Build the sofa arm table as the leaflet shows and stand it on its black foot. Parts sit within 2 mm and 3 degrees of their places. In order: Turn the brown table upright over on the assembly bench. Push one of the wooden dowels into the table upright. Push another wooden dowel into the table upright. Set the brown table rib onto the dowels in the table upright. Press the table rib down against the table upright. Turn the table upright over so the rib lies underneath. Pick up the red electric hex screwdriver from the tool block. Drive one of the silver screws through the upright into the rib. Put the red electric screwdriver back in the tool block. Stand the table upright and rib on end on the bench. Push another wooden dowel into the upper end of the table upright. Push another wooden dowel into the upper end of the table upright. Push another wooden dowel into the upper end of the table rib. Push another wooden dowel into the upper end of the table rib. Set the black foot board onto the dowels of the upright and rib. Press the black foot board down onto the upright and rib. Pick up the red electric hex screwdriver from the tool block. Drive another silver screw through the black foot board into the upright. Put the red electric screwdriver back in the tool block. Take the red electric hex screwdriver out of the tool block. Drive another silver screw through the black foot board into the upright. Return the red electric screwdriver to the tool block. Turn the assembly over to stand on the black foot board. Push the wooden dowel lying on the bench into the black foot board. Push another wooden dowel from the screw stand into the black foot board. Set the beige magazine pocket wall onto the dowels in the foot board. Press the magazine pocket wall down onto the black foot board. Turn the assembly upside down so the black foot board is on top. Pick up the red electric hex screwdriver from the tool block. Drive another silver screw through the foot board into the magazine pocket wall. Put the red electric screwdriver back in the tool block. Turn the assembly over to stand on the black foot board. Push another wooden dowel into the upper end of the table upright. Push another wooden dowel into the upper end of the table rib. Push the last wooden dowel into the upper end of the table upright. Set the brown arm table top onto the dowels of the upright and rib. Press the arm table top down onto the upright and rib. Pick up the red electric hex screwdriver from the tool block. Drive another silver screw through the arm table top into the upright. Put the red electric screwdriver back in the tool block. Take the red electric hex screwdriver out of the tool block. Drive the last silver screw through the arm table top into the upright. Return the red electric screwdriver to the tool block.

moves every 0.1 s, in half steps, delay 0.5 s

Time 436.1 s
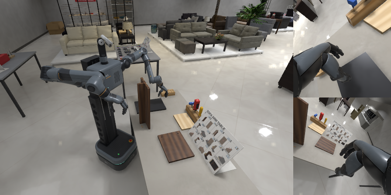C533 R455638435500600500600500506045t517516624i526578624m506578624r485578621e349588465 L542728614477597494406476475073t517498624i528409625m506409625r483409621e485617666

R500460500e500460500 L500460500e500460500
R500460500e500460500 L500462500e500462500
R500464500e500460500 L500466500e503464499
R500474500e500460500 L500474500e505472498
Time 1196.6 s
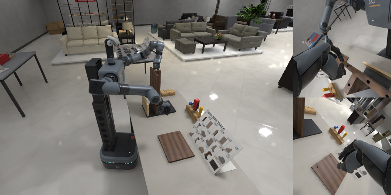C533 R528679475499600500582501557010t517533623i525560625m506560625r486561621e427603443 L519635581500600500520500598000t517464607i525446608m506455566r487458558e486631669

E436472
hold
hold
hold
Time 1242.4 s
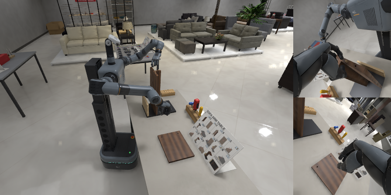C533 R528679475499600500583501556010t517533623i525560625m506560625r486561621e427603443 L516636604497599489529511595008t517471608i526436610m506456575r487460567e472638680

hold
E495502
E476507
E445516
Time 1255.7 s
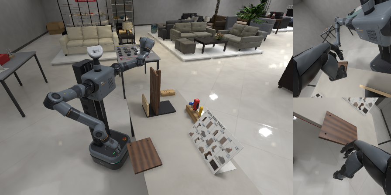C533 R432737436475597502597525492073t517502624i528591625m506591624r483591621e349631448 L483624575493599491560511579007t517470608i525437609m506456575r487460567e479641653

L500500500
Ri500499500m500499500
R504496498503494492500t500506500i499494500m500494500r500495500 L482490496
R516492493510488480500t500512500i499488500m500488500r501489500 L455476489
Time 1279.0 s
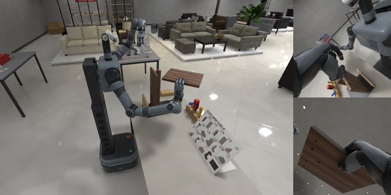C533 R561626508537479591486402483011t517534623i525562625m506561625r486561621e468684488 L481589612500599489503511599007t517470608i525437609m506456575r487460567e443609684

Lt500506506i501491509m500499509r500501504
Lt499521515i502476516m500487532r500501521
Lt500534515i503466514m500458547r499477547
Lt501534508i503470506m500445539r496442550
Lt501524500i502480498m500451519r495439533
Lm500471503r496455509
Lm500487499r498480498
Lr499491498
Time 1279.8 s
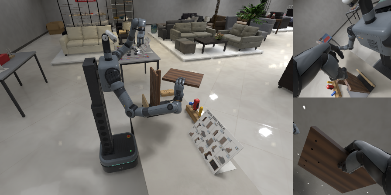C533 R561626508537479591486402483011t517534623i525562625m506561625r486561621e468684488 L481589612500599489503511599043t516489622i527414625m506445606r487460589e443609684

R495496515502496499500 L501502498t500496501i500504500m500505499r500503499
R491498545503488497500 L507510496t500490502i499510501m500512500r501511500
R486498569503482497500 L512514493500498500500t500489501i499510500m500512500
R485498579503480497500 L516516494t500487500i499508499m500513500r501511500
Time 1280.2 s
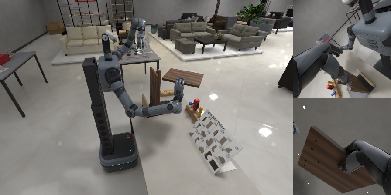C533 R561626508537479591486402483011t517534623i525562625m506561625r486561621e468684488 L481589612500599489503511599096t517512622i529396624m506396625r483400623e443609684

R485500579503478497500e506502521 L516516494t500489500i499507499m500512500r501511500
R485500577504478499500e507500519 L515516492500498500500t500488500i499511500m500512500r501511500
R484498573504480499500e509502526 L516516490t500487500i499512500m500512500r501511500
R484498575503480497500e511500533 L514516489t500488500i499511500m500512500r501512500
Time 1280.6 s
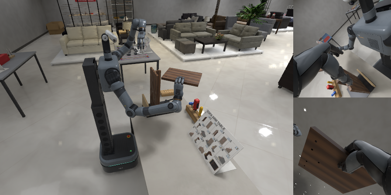C533 R559627516529478593487403481011t517534623i525562625m506561625r486561621e469685491 L483591611500599489502511599083t517504624i528406626m506404624r483405621e444610684

R484500575503480497500i497468482m500482490e513498533 L515516492499498498500t500490500i499511500m500512500r501512500
R485498577503478497500e513498533 L515516492t500491500i499512500m500512500r501512500
R485498577502478499500e515498534 L515516492500498500500t500491500i499513500m500512500r501513500
R484500575504480499500e513496533 L516514490t500490500i499513500m500510500r501508500
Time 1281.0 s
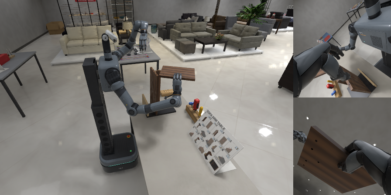C533 R556627532516478596490403479011t517534623i525562625m506561625r486561621e470685494 L487594610500599489501511599060t517492624i527415625m506416625r484416621e445611683

R484500575504480499500e514494536 L516516490500498500500t500490500i499506500m500505500r501506499
R483498576502480499500e518490539 L516516490t500498499i500503499r500504499
R485498577502480499500 L515516492t501483495i499511496m500507498
R485498577504480499500 L515516492500498500500t500497500i500502500m500502500
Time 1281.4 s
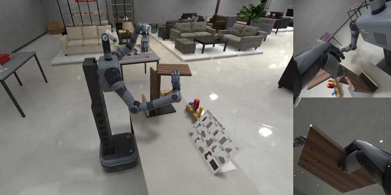C533 R553628548500478597492403478011t517534623i525562625m506561625r486561621e473685500 L490598608500599488500512599033t517479624i526429625m506431625r485430621e447613683

R484500573504480499500 L515516492t501489497i500505498m500503498
R485502564502482499500 L516514490499498498500t499507502i500495502m500498501
R488508547502488499500 L516514490t499503502i500497501
R493522525504494499500 L514516489500498500500t499505502
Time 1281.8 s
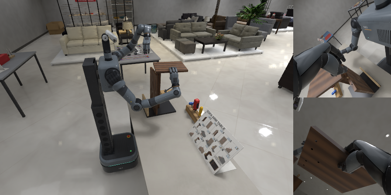C533 R548628567483477596496403476011t517534623i525562625m506561625r486561621e478682510 L495602606500599489499511599013t517469623i525440624m506439624r486439621e449614681

R495526509 L516516488
R498514499 L516516488500498500500
L516514490
R498496499 L515514492501498498500
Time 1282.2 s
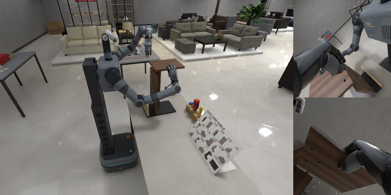C533 R546630580471477593499403476011t517534623i525562625m506561625r486561621e481680516 L499605604501599488498512599006t517464622i525442624m506441624r486440621e451616681

L515516492
L514516489500498500500
L516516490
R498496499503500503500 L516516490500498500500
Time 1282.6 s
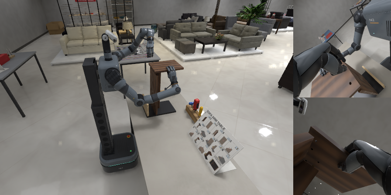C533 R545634582470477592499403475011t517534623i525562625m506561625r486561621e481680518 L503609602500599488496512599010t517467624i525440625m506440625r486440621e453617680

L516516490
L516514490500498500500
L516514490
L516516490499498498500
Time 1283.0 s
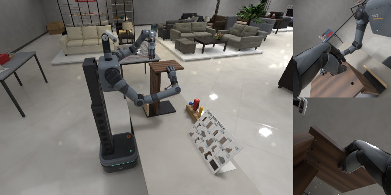C533 R545634582470477592499403475011t517534623i525562625m506561625r486561621e481679518 L507613600501599488495512599010t517467623i525440625m506440625r486440621e455619678

L516516490
L515516492500498500500
L512512493
hold
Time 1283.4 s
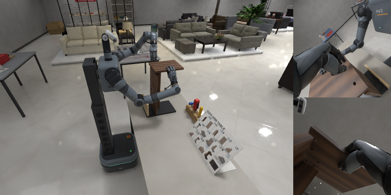C533 R545634582470477592500403475011t517534623i525562625m506561625r486561621e481680518 L511616598500599488494512599010t517467623i525440625m506440625r486440621e457620676

hold
hold
hold
hold
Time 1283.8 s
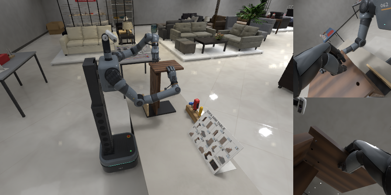C533 R545634582470477592500403475011t517534623i525562625m506561625r486561621e481680518 L515620596501599488493512599010t517467623i525440625m506440625r486440621e459622676

R496496499
R494494498 L497498497
hold
hold
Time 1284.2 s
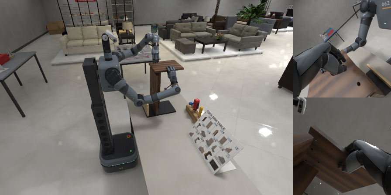C533 R545634582470477592500403475011t517534623i525562625m506561625r486561621e481680518 L515620596501599488492512599010t517467623i525440625m506440625r486440621e459622675

hold
hold
R498504499
R496510499502498501500
R494512498
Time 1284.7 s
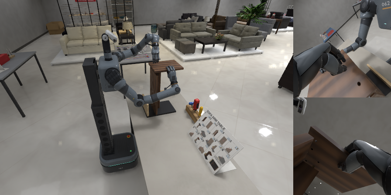C533 R545634582470477592500403475011t517534623i525562625m506561625r486561621e480680518 L515620596501599488492512599010t517467623i525440625m506440625r486440621e459622675

R494510498502500501500
R496506499
hold
hold
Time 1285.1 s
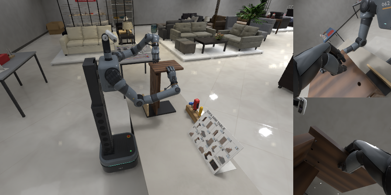C533 R545635581469477592500403476011t517534623i525562625m506561625r486561621e480680518 L515620596501599488492512599010t517467623i525440625m506440625r486440621e459622675

hold
R498498501
R498500501502498499500
R498500499
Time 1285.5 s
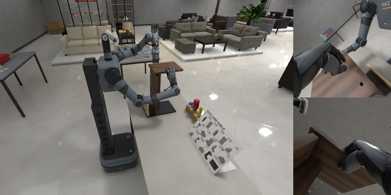C533 R544637581469477593500403476011t517534623i525562625m506561625r486561621e479681518 L515620596501599488492512599010t517467623i525440625m506440625r486440621e459622675

R498500499
R498500499
R496500499
R496502499
R498502501504500501500
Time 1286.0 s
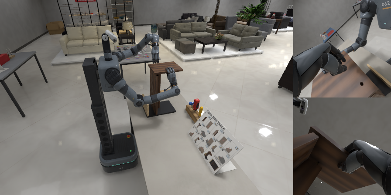C533 R544638581469478592500403477011t517534623i525562625m506561625r486561621e480680518 L515620596501599488492512599010t517467623i525440625m506440625r486440621e459622675

hold
hold
hold
L498512499
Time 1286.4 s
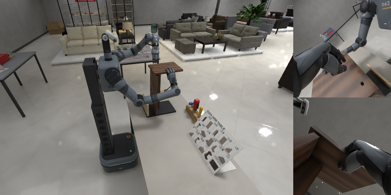C533 R544639581469478592500403477011t517534623i525562625m506561625r486561620e480680518 L515620596501599488492512599010t517467623i525440625m506440625r486440621e459622675

L498524499
R498496499 L498528499e489510509
Re502500492 L499528498e489506507
L501526498
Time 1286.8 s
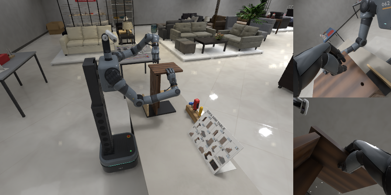C533 R544639582469478592500403476011t517534623i525562625m506561625r486560620e480680518 L515620596501599488492512599010t517467623i525440625m506440625r486440621e459622675

L501528498
L498526499
L498520499
L500514500
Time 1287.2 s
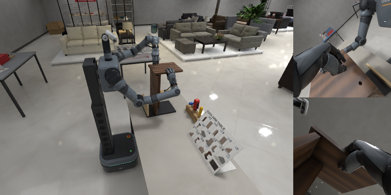C533 R544639582469478592500403476011t517534623i525562625m506561625r486561620e480681518 L515625596501599488492512599010t517467623i525440625m506440625r486440621e458624676

L500508500
L501510498
R498498499 L501514498
L501516498
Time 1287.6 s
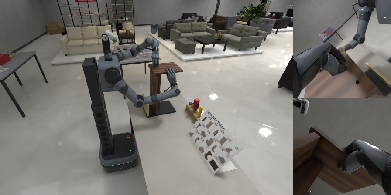C533 R544639581469478592500403477011t517534623i525562625m506561625r486561620e480680517 L515631596501599488492512599010t517467623i525440625m506440625r486440621e456626677

L501518498
L501520498t499501501
L501522498
Lt498502501
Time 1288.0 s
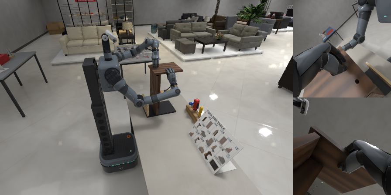C533 R544639581469478592500403477011t517534623i525562625m506561625r486561620e480680517 L516632596501599488492512599010t517466623i525440625m506440625r486440621e456627677

Lt498503501
Lt498504501
hold
Lt498505502
R498496499
R497498497500500500500t505532486i498475488m500487493r500495498 Lt498505502
Rt502512497i499491497m500495498r500498499 L501522496t498506501
R497498497t500499500i500501500m500501500r500501500
Rt500499500i500502500r500502500 Lt497507501
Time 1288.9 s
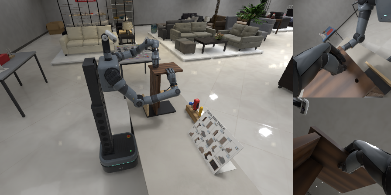C533 R544639581469478592500403477011t516534623i525562625m506561625r486561620e480680517 L515632596501599488492512599008t517465623i525440625m506440625r486440621e456627677

Rt501500499i500502500m500502500
Rt501502499m500502500
Rt501500499i500503500m500504500r500502500
Rt501496500i501506500m500507500r500505500
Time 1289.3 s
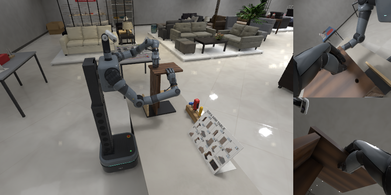C533 R544639581469479593499402478014t516531624i525562625m506561625r486561620e480681516 L515632596501599488492512599009t517465623i525440625m506440625r486440621e456627677

Rt502498500i500503500m500503500r500503500 L504524499
Rt502493500i501507500m500507500r499508500 L504526499t500506501
R504502499t501493501i501506500m500506500r499508500 L504526499
R509504492t500495501 L506528500t500506502
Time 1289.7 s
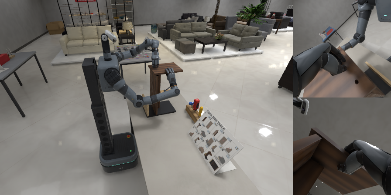C533 R543639581469478592499403477019t516528623i525564625m506564625r486563620e480681516 L515632596502599488492512599010t516466623i525440625m506440625r486440621e456627677

R511508484 L507530498
R514510475t499500500 L505530497t500507502
R517510465 L505532497
R521512458
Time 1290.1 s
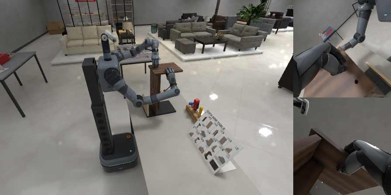C533 R543639581469478592499403477030t517523623i526570625m506570625r485569621e480681516 L515632596502599489492512599010t516466623i525440625m506440625r486440621e456627677

R522514454
R523514451 Lt500508502
R520512454 Lt501508502
R515510471
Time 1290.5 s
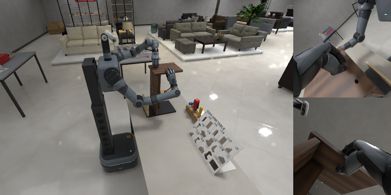C533 R545640576469478592500403477037t517520624i526574625m506574625r485574621e480681514 L515633596502599489492512599009t516466623i525440625m506440625r486440621e456627677

hold
hold
hold
hold
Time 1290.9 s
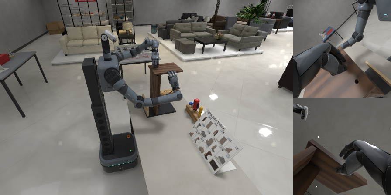C533 R548642566469478592499403477037t517520624i526574625m506574625r485574621e482680512 L515633596502599489492511599009t516466623i525440625m506440625r486440620e456627677

hold
R508504500
R512506502
R512506502
Lt500508503
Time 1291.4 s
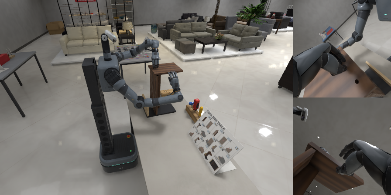C533 R549643564469478592500403477037t517520624i526574625m506574625r485574621e482679510 L515633596502599489492511599010t517466623i525440625m506440625r486440621e456627677

hold
hold
R510484486487500496500t500502500i500498500m500498500 L502524499
R514466475473500492500t500508500i499492500m500492500r501494500 L502518501
R509462476468498488500t500513500i499487500m500487500r501489500 L500512500t501509501
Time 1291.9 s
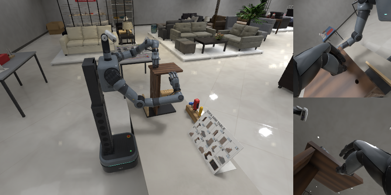C533 R550643564469478592500403477037t517520624i526574625m506574625r485574621e483678511 L515633596502599489492511599010t517466623i525440625m506440625r486440620e456627677

R501464484466498488500t501513497i499493498m500496498r501491500 L498504499
R493466494466500490500t500501499i500497499m500498499r500500501 L497496503
R487468500466500490500t500502500i500497500m500497500r500498500e511476455 L494486505t501506500
R482468503464500487500t501510497i499492498m500495499r500495500 L495478503t500500499
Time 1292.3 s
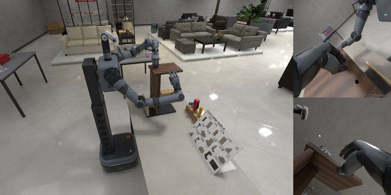C533 R551640562468488594496401487033t517522624i526571625m506571625r485573621e485677507 L515632596502599489492511599010t517466625i525440625m506440625r486440620e456627677

R482470503466500488500t504530488i499482494m500490497 L498476501t500494498
R482470503466498488500t500499501i500500501m500498500r500497500 L498482508t499493499
R482470503466498488500t500501500i500500501m500499500r500499500 L497490516
R484470506466500488500t500494503i500501501m500502501 L495498524
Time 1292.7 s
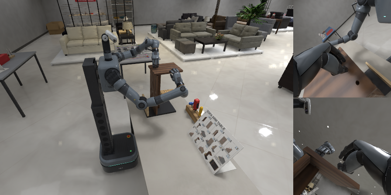C533 R550634559468513594489401509016t517531622i525564624m506565624r486566621e488673500 L515632596501599488493512599017t517473625i525440625m506440625r486440620e456627677

R481472509466500488500t499493502i500503500m500502501 L492502527
R479474508466500488500i500504501 L490502526
R479480508466500488500 L491502524
R476486510466498490500 L493502523
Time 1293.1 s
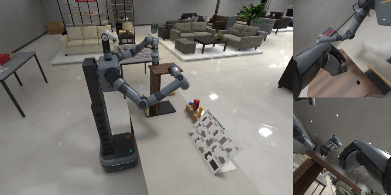C533 R546629560469540586479409535000t518542620i524557624m506558623r486561621e491667492 L514627597501599488492512599012t517469624i525440625m506440625r486440621e456625677

R471492512466498490500 L494504525
R468500516466500488500 L494504525
R465506519466500488500 L493502525
R463508520466500488500e508466486 L491502524
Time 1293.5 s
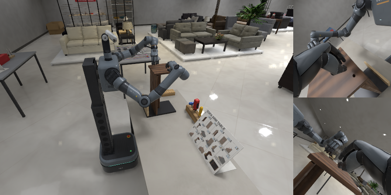C533 R542624561474564573471423557009t517535623i525560624m506560624r486561621e495659486 L513627603501599488492512599011t517467624i525440625m506440625r486440620e453625679

R463512520466500488500 L493502525
R465512519466498488500 L493502525
R465512521466498490500 L493502523
R465512521466500490500 L496502513
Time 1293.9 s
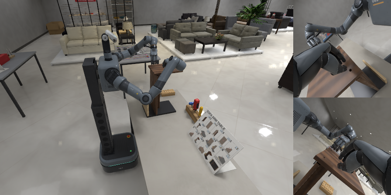C533 R536624564481583553465444575011t516533623i525560625m506560624r486561621e498651483 L511628608501599488492512599011t517467624i525440625m506440625r486440620e449626682

R467510519468500488500 L498502506
R478506510480500492500
hold
hold
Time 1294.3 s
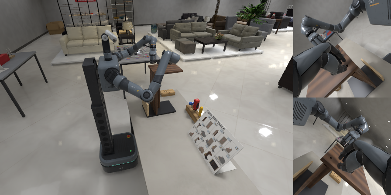C533 R529627567489595529460469586011t516533623i525560625m506560624r486561621e500644481 L509628613501599488492512599011t517467624i525440625m506440625r486440620e445626684

hold
hold
L500500500
R498498501
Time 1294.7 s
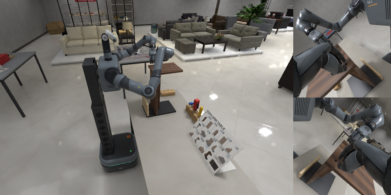C533 R523629570495599510459489591011t516533623i525560625m506560624r486561621e503638483 L509628615501599488493512599011t517467624i525440625m506440625r486440620e444626684

R493498502 L502502501
hold
hold
R498506499 L502506499
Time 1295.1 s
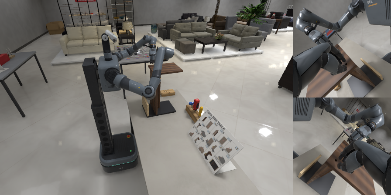C533 R523629569495599511459488591011t516533623i525560625m506560624r486561621e503638483 L509628615501599488493512599011t517467624i525440625m506440625r486440620e444626684

R496514499 L505514497e498498501
R497516497 L505516497
R499512498 L505512497
R500510500 L502510499
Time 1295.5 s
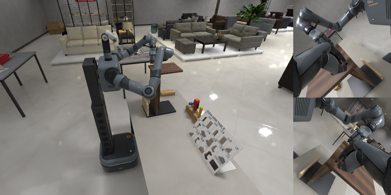C533 R522629570495599511459488590011t516533623i525560625m506560624r486561621e503638483 L509629615501599488492512599011t517467624i525440625m506440625r486440621e444626684

R500510500 L502510501
R500510500 L502510501
R500508500 L500510500
R502508501 L500512500
